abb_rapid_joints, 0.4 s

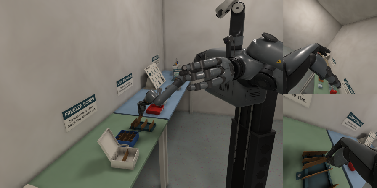R joints -17 65 -20 108 8 -73 115, 416 -534 111, 10 -7 -99, 26 -96 10, 0, tips 15 41 123, 24 51 125, 6 44 64, -13 42 57. L joints -33 75 64 141 -142 58 -50, 484 350 634, 94 -31 -17, -34 -91 -24, 96, tips 17 13 122, 29 -106 123, 6 -107 125, -18 -107 121. Torso joints 779. Camera 711 796 757, -21 -92 -33, -97 25 -7
T_ROB_R: MoveAbsJ [-17.0,65.2,-20.5,107.7,7.8,-73.1,115.3], vmax, fine, tool0;
T_ROB_R: g_MoveTo 0.0;
T_ROB_R: Set_thumb [14.9,40.7,123.1];
T_ROB_R: Set_index [23.8,50.5,124.9];
T_ROB_R: Set_middle [5.6,44.0,64.0];
T_ROB_R: Set_ring [-13.5,42.1,56.5];
T_ROB_L: MoveAbsJ [-33.1,75.2,63.9,141.2,-142.4,57.7,-49.6], vmax, fine, tool0;
T_ROB_L: g_MoveTo 96.0;
T_ROB_L: Set_thumb [16.9,12.6,122.0];
T_ROB_L: Set_index [29.1,-106.0,123.5];
T_ROB_L: Set_middle [5.6,-106.9,124.6];
T_ROB_L: Set_ring [-18.0,-107.0,121.0];
Set_torso [779.4];

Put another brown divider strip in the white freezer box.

T_ROB_R: MoveAbsJ [-10.5,58.5,-29.2,108.6,-8.7,-80.6,124.8], vmax, fine, tool0;
T_ROB_R: Set_thumb [18.9,54.0,118.6];
T_ROB_R: Set_index [22.9,36.7,118.2];
T_ROB_R: Set_middle [5.6,43.9,63.6];
T_ROB_R: Set_ring [-13.4,42.2,56.3];
T_ROB_L: MoveAbsJ [-33.1,75.1,63.7,141.3,-142.6,57.6,-49.4], vmax, fine, tool0;
Set_torso [780.7];
